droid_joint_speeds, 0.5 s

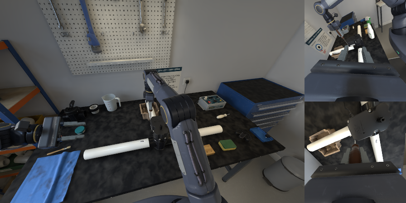R joints -30 50 -37 50 7 87 -68, 601 -135 282, 2 -1 -100, -95 31 -2, 27. L joints 56 10 35 100 46 87 36, 404 210 374, 14 -94 -30, -88 3 -48, 42. Torso joints 577. Base. Camera 56 -18 744, 78 -18 -60, -23 -97 0

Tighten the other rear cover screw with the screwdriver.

[-0.13, 0.12, -0.44, -0.02, 0.36, 0.06, 2.05, 1.00, 0.00, 0.00, 0.00, 0.00, 0.00, 0.00, 0.00, 0.62, 0.001, 0.000, 0.000, 0.000]
